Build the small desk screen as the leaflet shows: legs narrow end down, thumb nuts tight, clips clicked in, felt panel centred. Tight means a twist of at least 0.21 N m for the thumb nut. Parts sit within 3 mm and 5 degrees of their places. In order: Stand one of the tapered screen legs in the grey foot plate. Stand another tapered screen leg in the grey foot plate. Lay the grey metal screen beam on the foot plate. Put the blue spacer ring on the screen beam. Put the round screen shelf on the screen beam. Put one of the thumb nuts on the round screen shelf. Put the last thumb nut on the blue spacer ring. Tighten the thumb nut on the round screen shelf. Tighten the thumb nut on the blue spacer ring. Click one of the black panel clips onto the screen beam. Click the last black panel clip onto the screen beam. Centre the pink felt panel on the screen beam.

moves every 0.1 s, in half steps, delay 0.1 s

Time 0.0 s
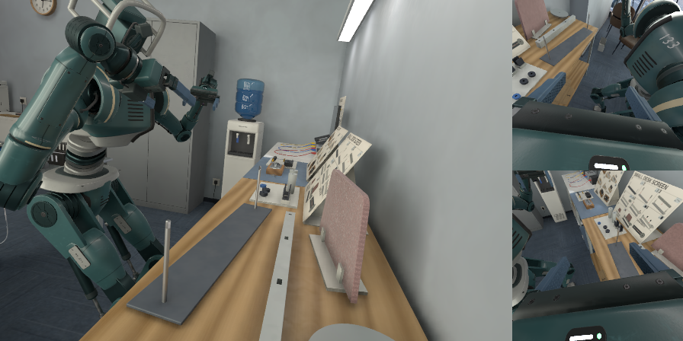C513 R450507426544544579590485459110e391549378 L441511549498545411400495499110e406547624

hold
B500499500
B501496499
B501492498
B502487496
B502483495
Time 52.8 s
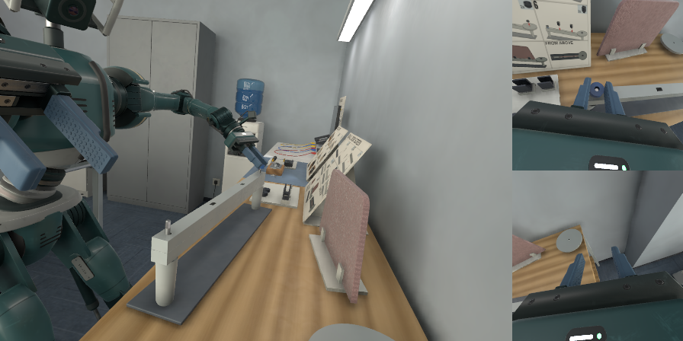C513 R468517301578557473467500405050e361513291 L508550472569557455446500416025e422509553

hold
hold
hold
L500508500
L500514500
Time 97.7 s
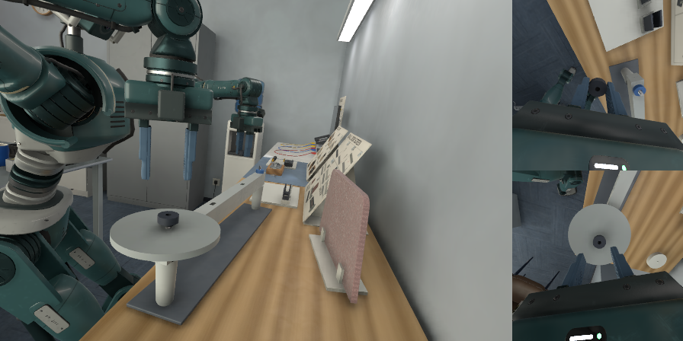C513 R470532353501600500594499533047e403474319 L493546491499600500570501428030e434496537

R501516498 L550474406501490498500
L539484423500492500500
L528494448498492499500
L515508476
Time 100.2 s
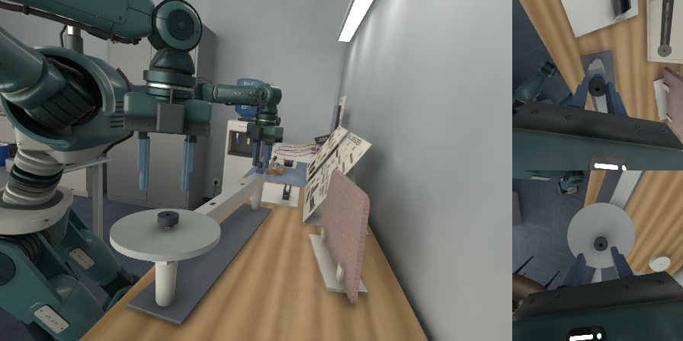C513 R469535353500600500594500533047e403474318 L507551474500600500576500435030e444499516

hold
hold
R506522502
R512542502
R510550502 L501506498500500500500
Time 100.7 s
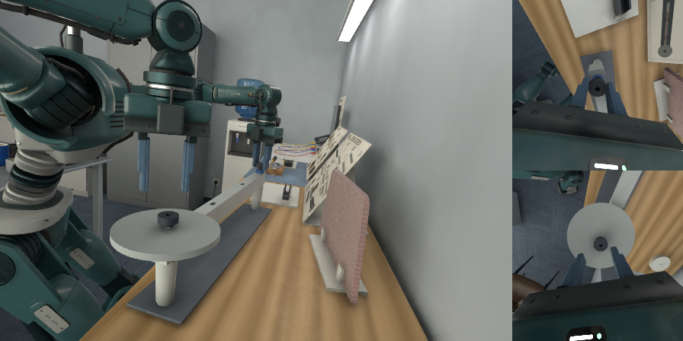C513 R470537353500600500594500533047e404474318 L507551474500600500576500435030e445499516

R506546500
R502540501
R500532500
R500520500
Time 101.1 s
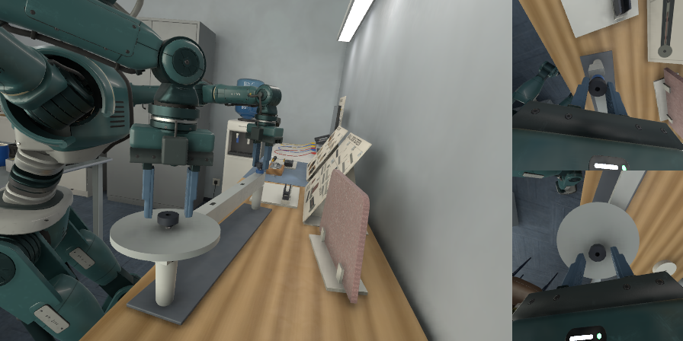C513 R471547353500600500594500533047e408476317 L507551474500600500576500435030e445499516

R502510501
R502504501
R500502500
hold
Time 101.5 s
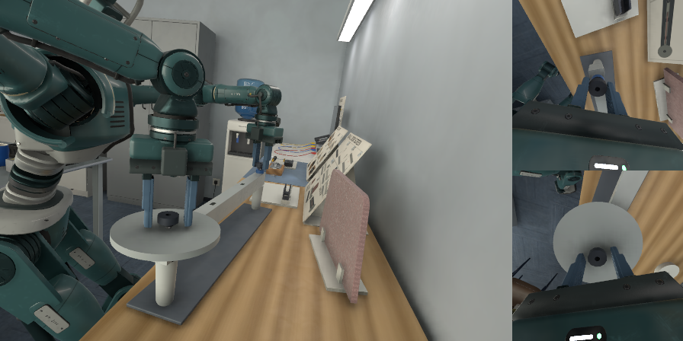C513 R471550353500600500594500533047e409476317 L507551474500600500576500435030e445499516

R500500500500500500494
hold
R503500499500500500494
R503500499500500500494
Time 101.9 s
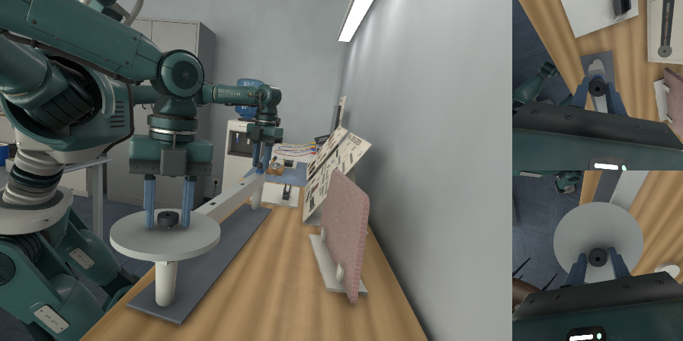C513 R471550353500600500594500533038e409476317 L507551474500600500576500435030e445499516

R500500500500500500494
R500500500500500500494
R500500500500500500494
hold
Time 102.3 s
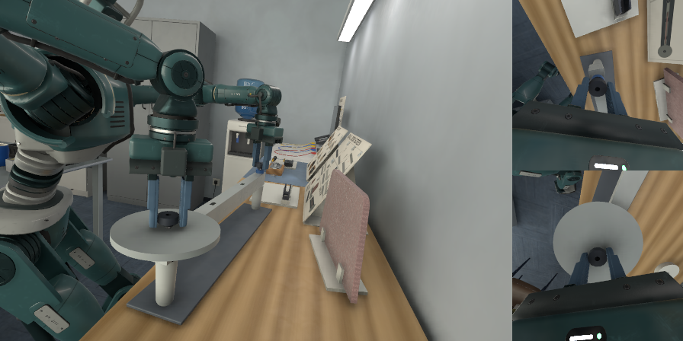C513 R471550353500600500594500533031e408476317 L507551474500600500576500435030e445499516

R500500500500500500494
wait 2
R500502500499546502500 L500504500500544500500
R500502500499594502500 L500502500500588500500
R500502500500614500500 L500502500500610500500
R500502500497618501500e503462520 L500502500501612498500
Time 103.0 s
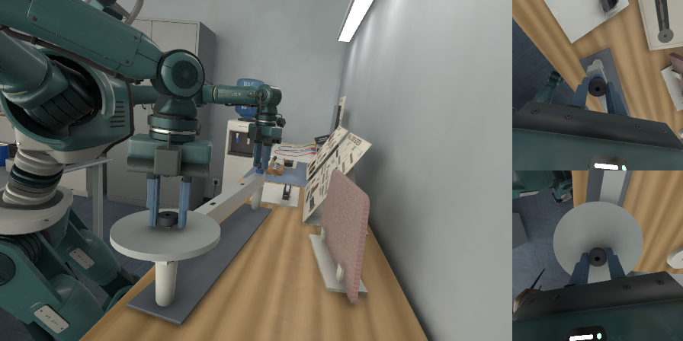C513 R471550353500600500600500491031e408473319 L507551474500600500544500410030e445499516

R500504500497616501500 L500502500501610498500
R500504500499616502500 L500502500500610500500
R501504498499616502500 L499502502500610500500
R503504499497616501500 L499502502500612500500
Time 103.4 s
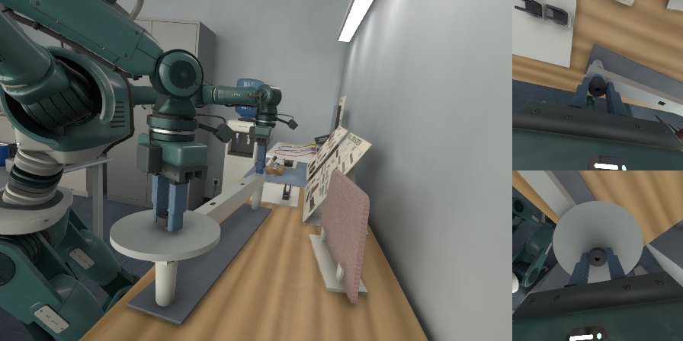C513 R471550354500600500568500427031e409467322 L507551473500600500476500403030e445500516

R503502499497616501500e507478515 L499502502500610500500
R503502499498616499500e504490508 L501502503500610500500
R503502497498618499500e501496503 L501502503501610498500
R503502497497616501500e501502498 L501502503501610498500
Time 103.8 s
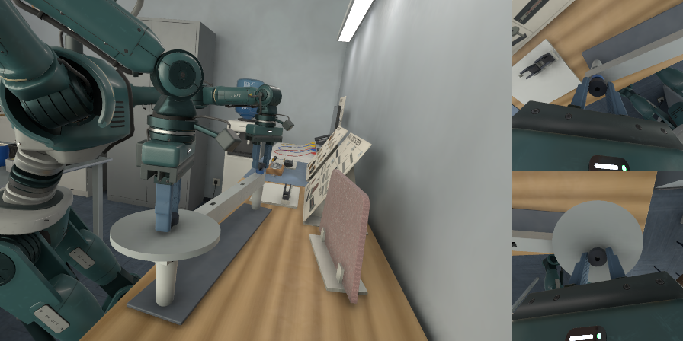C513 R471550354500600501490501400031e410462326 L507551473500600500413499450030e445501516

R501502496497616501500e503498503 L501502503501610498500
R501502496496616500500e503498503 L501502503501610498500
R501502496496618500500e503502499 L501502503501610498500
R501502496497616501500e503496503 L503502503501610498500
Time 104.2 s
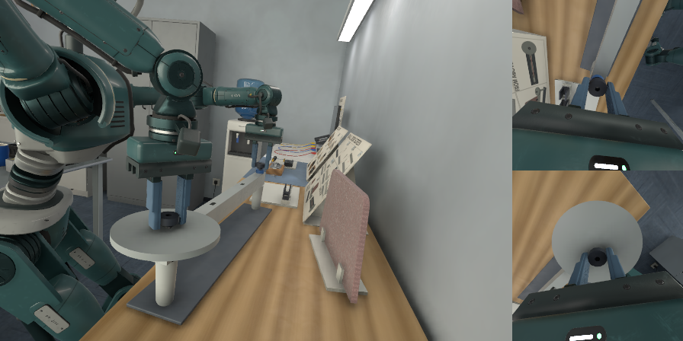C513 R471550354500600501419501442031e410461326 L507551473499600500404500529030e445501516

R501502496497616501500e504498501 L503502503499610497500
R500502496497616503500e505496504 L503502503499610497500
R500502496499616504500e503496503 L503502503499610497500
R500502496499608504500 L503502503498610499500
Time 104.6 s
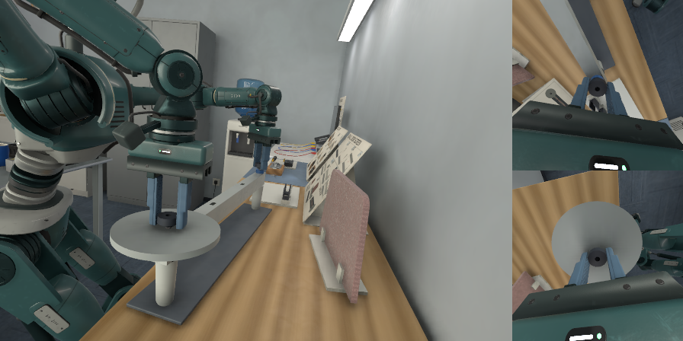C513 R471550354501600501405501532031e410461327 L506551473500600500463500593030e445502516

R500502496497570503500 L503502503498610499500
L504502501498602499500
R500502496499504502500 L504502501498564499500
L504502501498524499500
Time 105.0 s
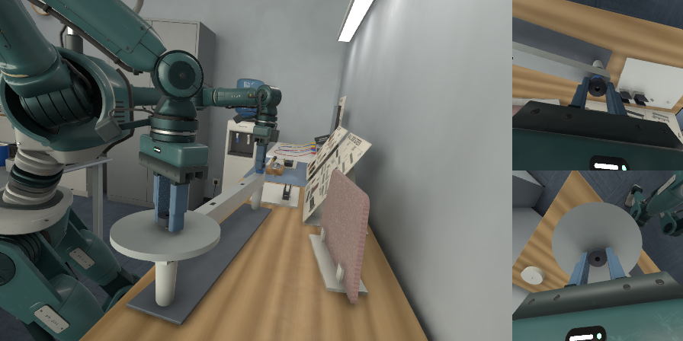C513 R472550354500600500426500567031e411458329 L506552474499600500530500595030e445502516

hold
L504502501500500500500
hold
hold
R500502496499498502510 L504502501500498500511
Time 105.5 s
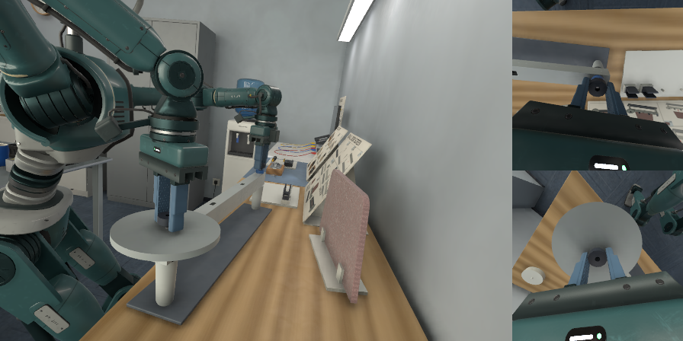C513 R472550354500600500426500568031e411458329 L506552474499600500541500591030e445502516

hold
hold
R500500500500500500500
R499500502501492498500 L498498499498492499500
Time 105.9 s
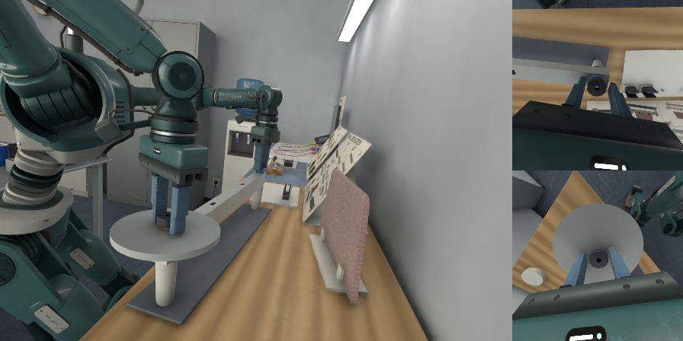C513 R471550353500600500426500567041e411458329 L507552474499600500541500591041e445502516

R499500502501452498500e492524480 L498498499500454500500
R501500503502406501500 L498500499500412500500
R501500503502384501500 L499500497500392500500
R500500500501382498500 L500500500500388500500
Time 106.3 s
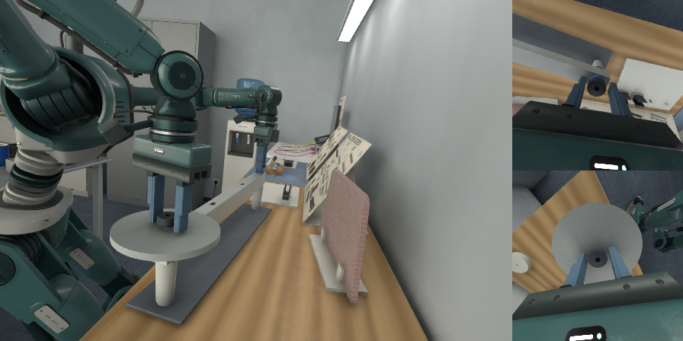C513 R471550354500600500408500539041e410462325 L507552474500600500509500600041e445502516

R500500500501382498500 L499500502500388500500
R500500500500380500500 L500500500500386500500
R502500501500380500500 L501500498499388502500
R500500500502380501500 L500500500499386502500
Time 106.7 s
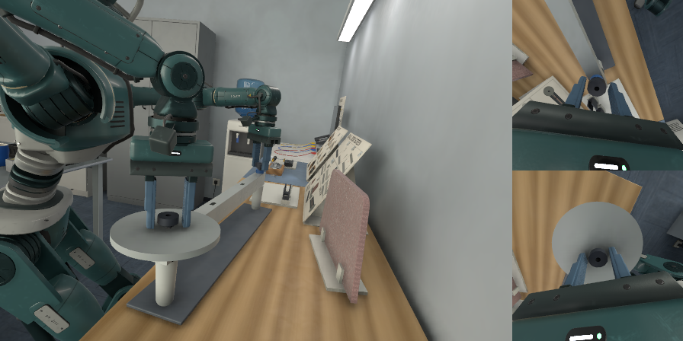C513 R471550354500600500411500455041e409470320 L507552474500600500434500575041e445502517

R500500500502382501500 L500500500500388500500
R500500500503380499500 L500500500500388500500
R500500500501380498500 L500500500500388500500
R500500500501380498500e499530487 L500500500499386502500
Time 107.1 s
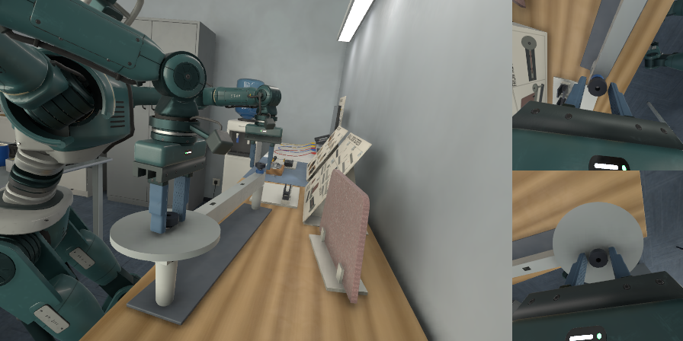C513 R472550354500600500477500403041e409476317 L507552473500600500400500502041e445501517

R500500500502380501500 L500500500499386502500
R500500500502380501500 L500500500502386501500
R500500500500380500500 L500500500502386501500
R500500500501380498500 L500500500500388500500
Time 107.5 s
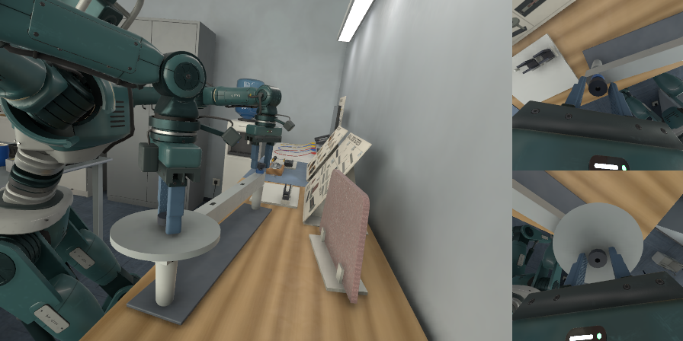C513 R471550354500600500560500420041e409482315 L507552474500600500431500428041e445501516

R500500500502380501500 L500500500500388500500
R500500500502380501500 L500500500500388500500
R500500500502380501500e504520495 L500500500500388500500
R500500500502382501500 L500500500499388502500
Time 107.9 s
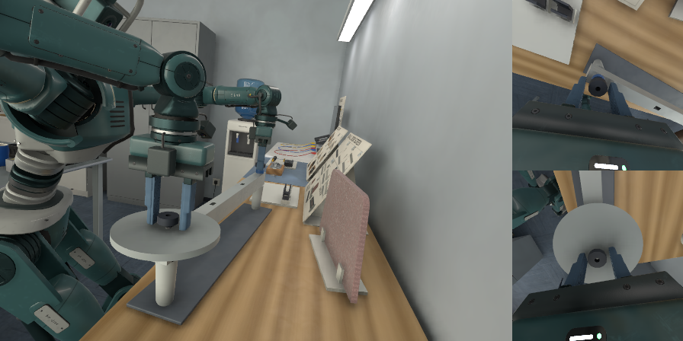C513 R471550354500600500600500495041e409485313 L507552474500600500506500400041e445500516

R500500500503380499500 L500500500499386502500
R500500500501380498500 L500500500500386500500
R500500500500380500500 L500500500500386500500
R500500500500380500500e504518495 L500500500499388502500
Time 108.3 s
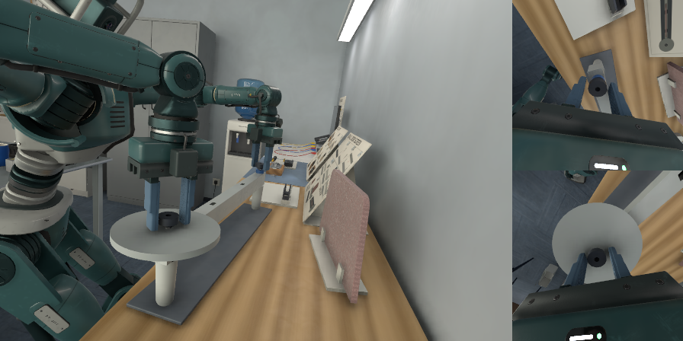C513 R471550354500600500560500580041e409489312 L507552474500600500583500445041e444499517

R502500501502380501500 L500500500499388502500
R500500500502388501500 L500500500502386501500
R500500500500430500500 L500500500502388501500e496488499
R500500500500474500494 L500500500499396502494
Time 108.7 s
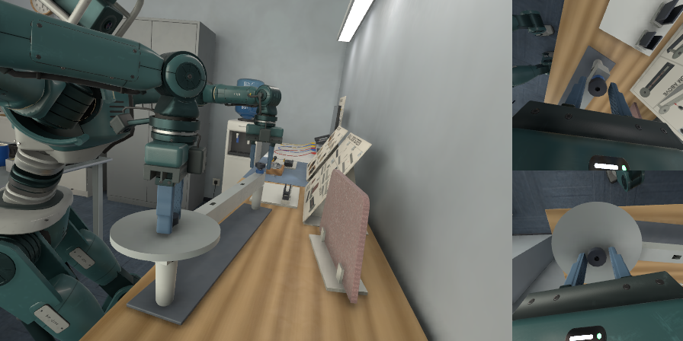C513 R471550354500600500489500599041e410492312 L507552474500600500599500514041e444499516

R500500500500496500500 L500500500500432500500
R500500500500500500494 L500500500500474500500
L500500500500496500494
R500500500500500500494
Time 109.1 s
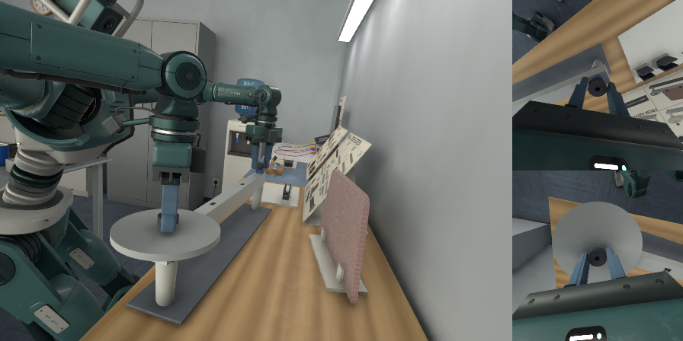C513 R471550354500600500478500597031e410492312 L507552474500600500580500560031e444497516

L500500500500500500494
R500500500500500500494
L500500500500500500494
R500500500500508500500 L500500500500508500500
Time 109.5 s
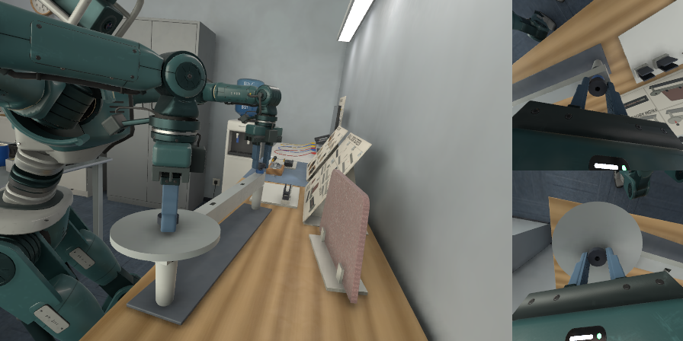C513 R471550354500600500477500597031e410492312 L507552474500600500580500560030e444497516

R500500500500546500500 L500500500500546500500
R499500502500588500500 L500500500500588500500
R499500502498610499500 L500500500500608500500
R499500502497612501500e502494501 L500500500500612500500
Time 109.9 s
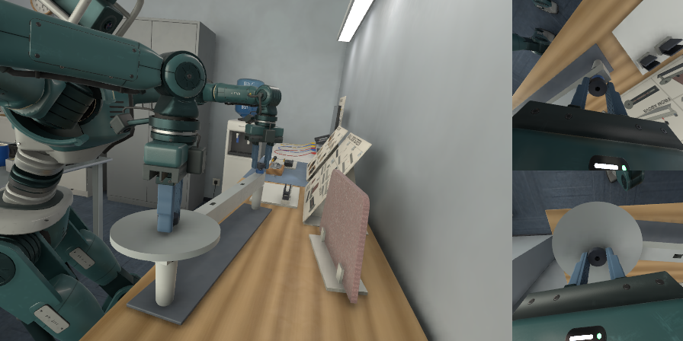C513 R472550354500600500510500600031e409491312 L507552474500600500595500531030e444498516

R499500502499614502500 L500500500500614500500
R499500502500614500500 L500500500498612499500
R500502504498614499500 L500500500498614499500
R500502504498612499500 L500500500501612498500
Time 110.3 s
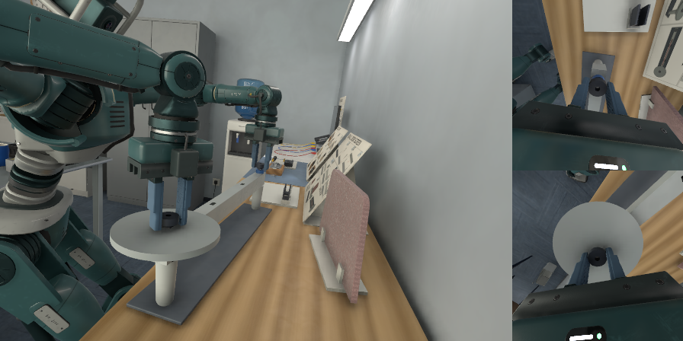C513 R471550353500600500580500560031e409488312 L507552474500600500588500452030e445499516

R500502504498614499500 L500500500499614497500
R500502504500614500500 L500500500498612499500
R502502505500614500500e503490503 L500500500498614499500
R502502505500614500500 L500500500498614499500
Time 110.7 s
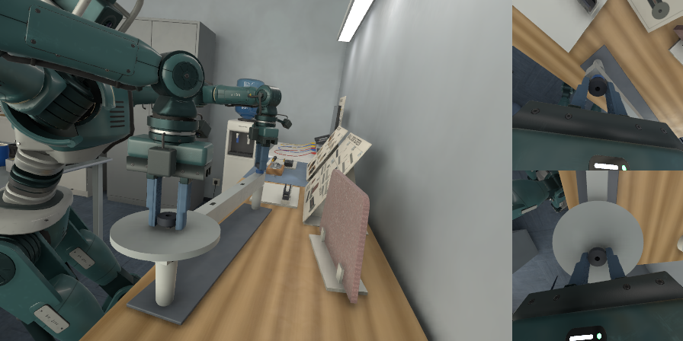C513 R471550353500600500598500481031e409484314 L507552474500600500525500403030e445500516

R503502503500614500500 L500500500498612499500
R503502503500614500500 L500500500498612499500
R503502503500612500500 L499500502500612500500
R505502504500614500500 L499500502500614500500
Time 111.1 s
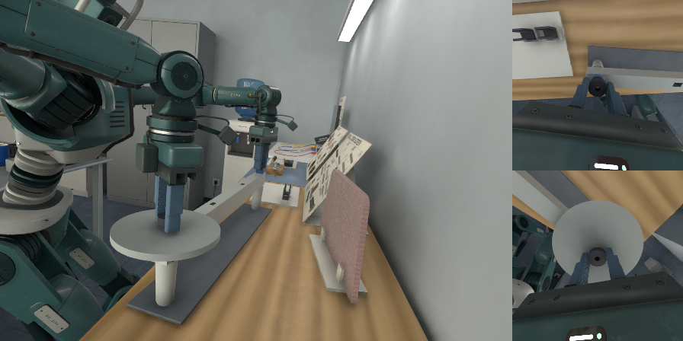C513 R471550353500600500553500415030e408481315 L507552473500600500446500416030e445500516

R506502502497614501500e508482507 L499500502500614500500
R506502502498614499500 L499500502500614500500
R504502501498614499500 L499500502500612500500
R504502500498614499500 L499500502500612500500
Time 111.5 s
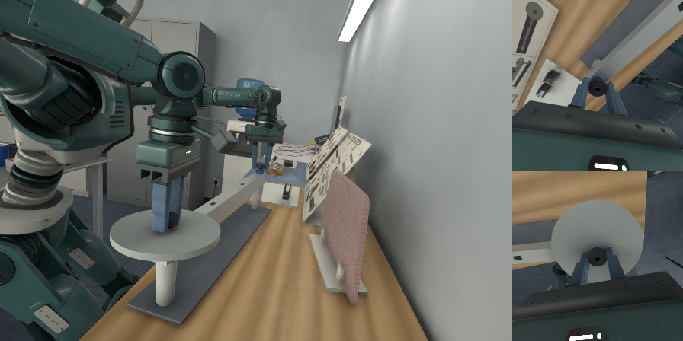C513 R471550354499600500463500407030e409475318 L507552473500600500400500493030e445501516

R504502500498614499500e504476512 L499500502500614500500
R504502500497614501500 L499500502500614500500
R503502499496614500500 L501500503498612499500
R503502499496616500500 L501500503498614499500
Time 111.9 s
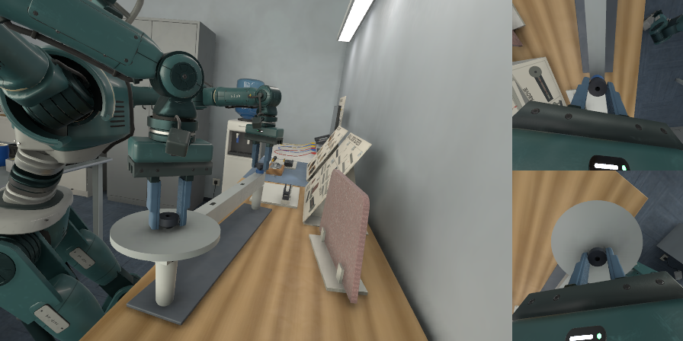C513 R471550354500600501407500464031e409469321 L507552473500600500427500569030e445502516

R501502498497614501500 L501500503500614500500
R501502498497614501500 L501500503500614500500
R501502498497614503500 L501500503498612499500
R499502497499608504500e510466529 L501500503498606499500
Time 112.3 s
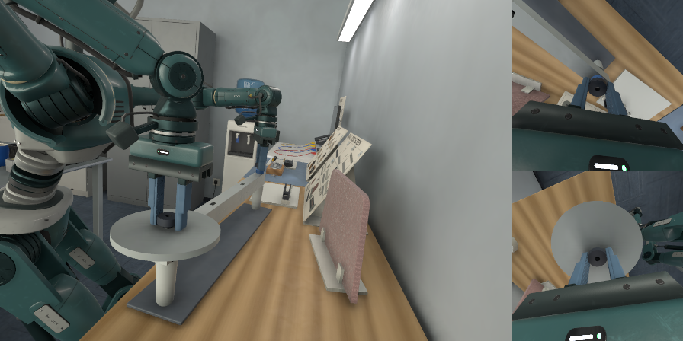C513 R472550354501600500410501545030e411461327 L507552473499600500501500600030e445502516

R499502497499568502500 L501500503498568499500
R499502497499526502500
hold
L501500503500500500500
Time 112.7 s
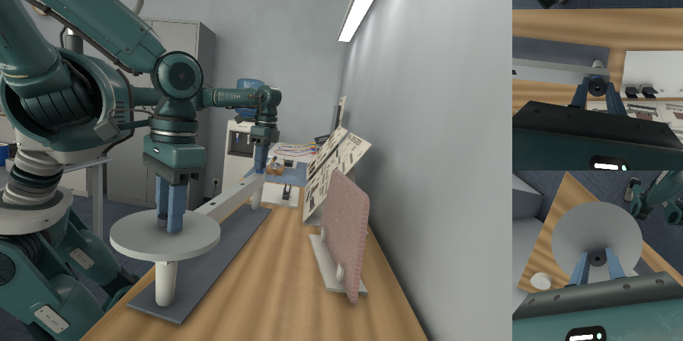C513 R472550354501600500436500577030e411458329 L507552473500600500540500591030e445503516

hold
hold
R498502499499500502511 L499500502500498500511
hold
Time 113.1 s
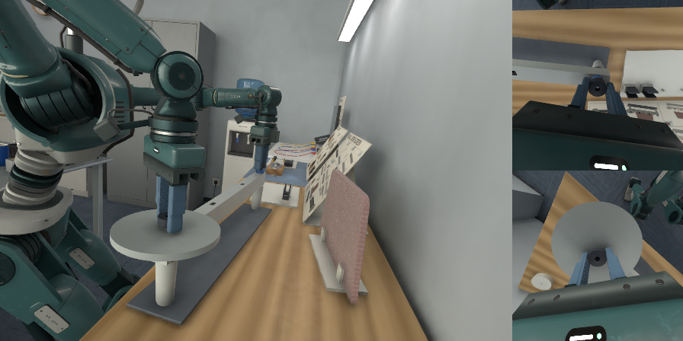C513 R472550354501600500436500577030e411458329 L507552473500600500541500591030e445503516

L500500500
hold
R500500500500492500500 L501500498500492500500
R500500500502452501500 L500500500500454500500
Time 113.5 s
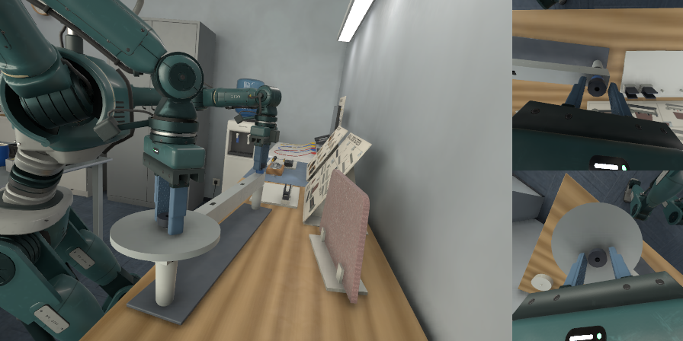C513 R471550354500600500436500577041e411458329 L507552474500600500540500591041e445503516

R500500500502410501500 L500502500500412500500
R502500501501390498500 L500500500500392500500
R502500501501386498500 L500500500500388500500
R500500500502388501500 L500500500500388500500
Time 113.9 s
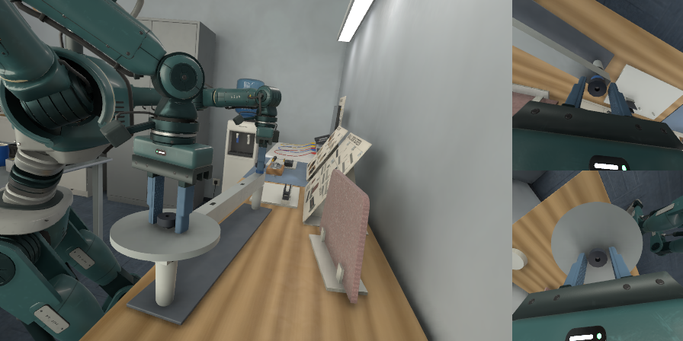C513 R472550354500600500403500524041e410465323 L507552474500600500479500598041e445502517

R500500500502386501500 L500500500500386500500
R500500500501386498500e496538477 L500500500500386500500
R500500500501386498500 L500500500499388502500
R500500500500386500500 L500500500499388502500
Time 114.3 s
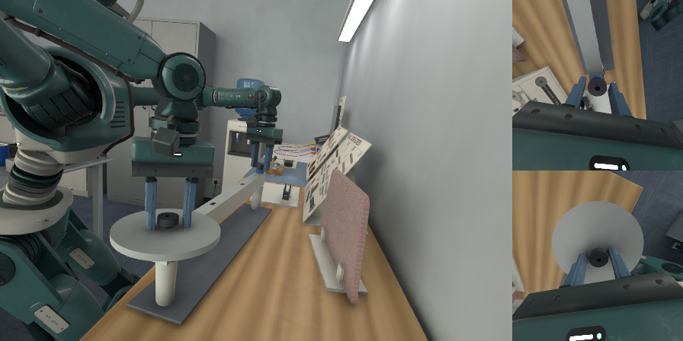C513 R472550354500600500412500453041e409471320 L507552474500600500419500559041e445502517

R500500500500386500500 L500502500500386500500
R500500500503386499500 L500500500500386500500
R500500500502386501500 L500500500500388500500
R500500500500388500500 L500500500500388500500
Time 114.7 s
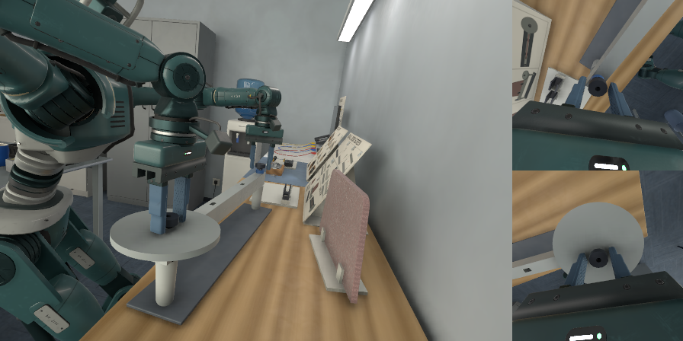C513 R471550354500600500475500403041e409477317 L507552474500600500402500481041e445501517

R500500500500386500500 L500500500500388500500
R500500500503386499500 L500500500499388502500
R500500500502386501500e500526489 L500500500499388502500
R502500501502386501500 L500500500502386501500
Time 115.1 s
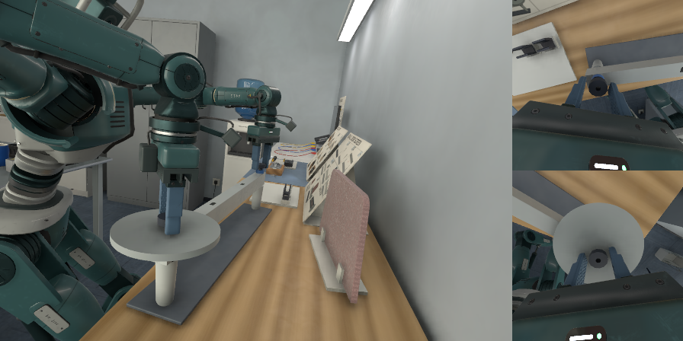C513 R471550354500600500554500416041e409481315 L507552474500600500446500416041e445501517

R502500501502386501500 L500500500502386501500
R500500500501386498500 L501500498500386500500
R500500500501386498500 L500500500500388500500
R500500500502386501500 L500500500500388500500
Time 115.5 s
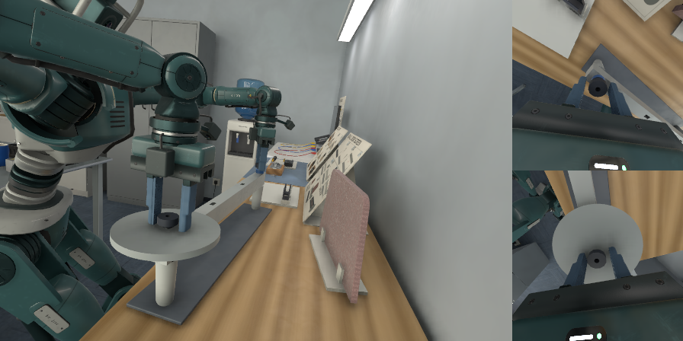C513 R472550354500600500599500484041e409486313 L507552474500600500526500403041e445500516

R500500500502386501500 L500500500500386500500
R500500500500386500500 L500500500499388502500
R500500500500386500500e502518494 L500500500499386502500
R500500500502388501500 L500500500500388500500e501490498
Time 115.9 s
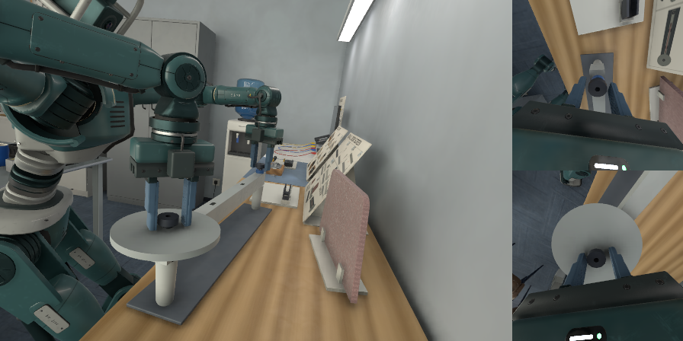C513 R472550354500600500578500562041e410488313 L507552474500600500589500454041e445500516

R500500500502386501500 L500500500500386500500
R500500500502384501500 L500498500500386500500
R500500500500394500494 L500500500499396502494
R500500500500432500500 L500500500499434502500
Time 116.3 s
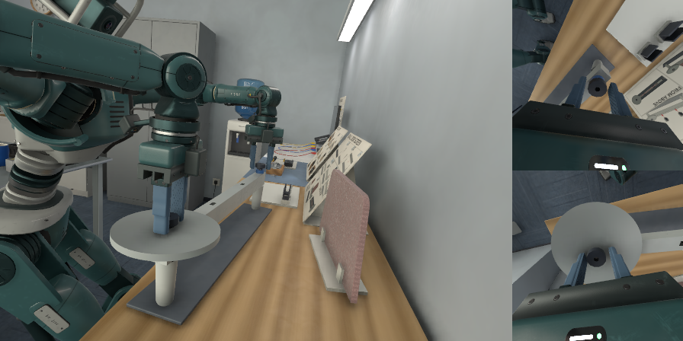C513 R472550354500600500497500600041e410491312 L507552474500600500591500542041e444498516

R500500500500474500494 L500500500500474500500
R500500500500496500494 L500500500500496500494
R500500500500500500494 L500500500500500500500
L500500500500500500494
